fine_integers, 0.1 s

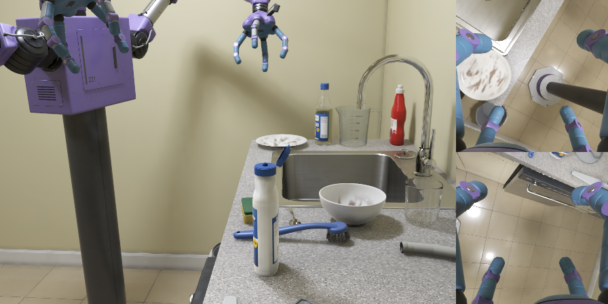R 445 -422 419, 49 -8 -87, -14 -99 1, 150, tips 0 -89 181, 81 0 181, 0 81 181, -81 0 181. L 543 353 345, 19 -52 -83, 10 -83 54, 150, tips 0 89 179, 81 0 179, 0 -81 179, -81 0 179. Camera 1146 -1214 444, -42 87 -26, 91 42 -4
44506,-42200,41852,29817,-2074,7975,15025,0,-8921,18117,8058,0,18087,0,8064,18086,-8058,-1,18087,54321,35330,34508,25602,2014,2029,15036,0,8860,17920,8137,-2,17909,1,-8136,17909,-8141,-4,17908

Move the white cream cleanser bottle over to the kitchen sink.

47809,-42651,40151,30798,-3648,8229,15044,0,-9321,17917,9258,0,17887,0,9264,17886,-9258,-1,17887,57863,33009,34131,23260,2812,2869,13356,0,7960,17920,7037,-2,17909,1,-7036,17909,-7041,-4,17908
